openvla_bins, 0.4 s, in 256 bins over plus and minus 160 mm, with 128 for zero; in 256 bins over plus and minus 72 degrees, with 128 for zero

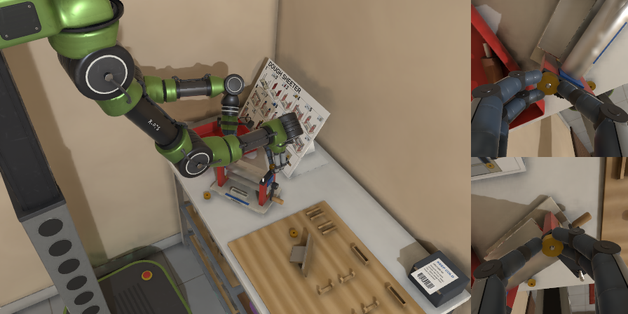R 133 28 1530, 1 73 69, 41 62 -66, 15, tips 0 -16 145, 12 12 146, -12 19 146. L -21 -33 1594, 0 73 69, -13 68 -72, 15, tips 0 17 144, 12 -17 146, -12 -12 145. Base. Camera 1223, 0 -73 -69

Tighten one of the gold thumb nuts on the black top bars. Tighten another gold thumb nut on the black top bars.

128 128 128 128 128 128 1 128 125 129 128 130 129 128 131 130 128 128 129 128 150 148 1 128 129 128 128 128 128 128 127 128 128 128 128
